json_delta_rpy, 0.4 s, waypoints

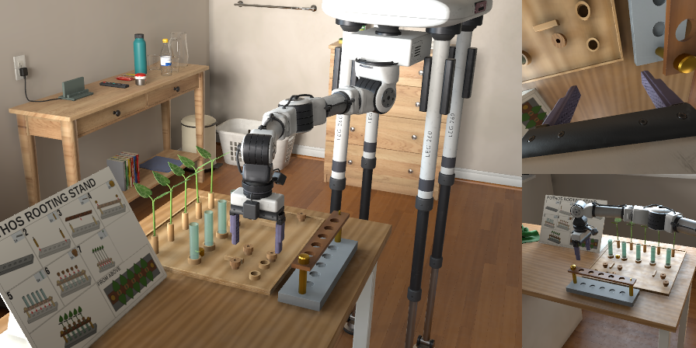R 941 19 130, 0 0 -100, -16 99 0, 95. Base. Camera 2021 689 775, -80 -49 -35, -53 85 2

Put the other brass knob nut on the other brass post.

{"arm": {"position": {"x": 5.9, "y": -57.3, "z": -11.5}, "rotation": {"roll": -0.5, "pitch": 0.1, "yaw": 48.7}}, "base": {"forward": 0.1, "left": 0.1, "turn_left": 0.0}}
